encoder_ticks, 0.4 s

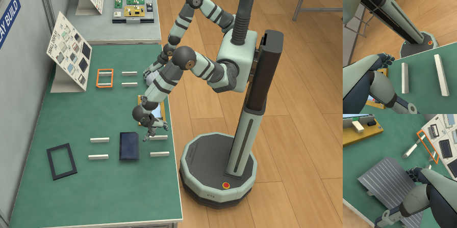R joints 132 -11 24 112 11 10 -1, 464 -20 821, -13 -5 -99, 92 36 -14, 81, tips 15 -14 102, 18 106 93, 3 106 94, -11 107 91. L joints 148 31 -36 105 -9 -59 -160, 315 437 876, 8 12 -99, 51 85 14, 81, tips 12 27 93, 18 -106 93, 3 -107 95, -10 -107 91. Torso joints 671. Base. Camera 17 1337 2004, 17 -67 -72, -96 -29 4
3545,1922,2322,3327,2171,2164,2036,81,15,-14,102,18,106,93,3,106,94,-11,107,91,3735,2397,1639,3248,1946,1375,229,81,12,27,93,18,-106,93,3,-107,95,-10,-107,91,671,0,0,2048

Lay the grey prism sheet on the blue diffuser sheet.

3545,1922,2322,3327,2170,2164,2036,72,13,14,107,18,106,93,3,107,94,-11,107,91,3735,2397,1639,3249,1946,1375,229,81,12,27,93,17,-106,93,3,-107,94,-11,-106,91,671,0,0,2048
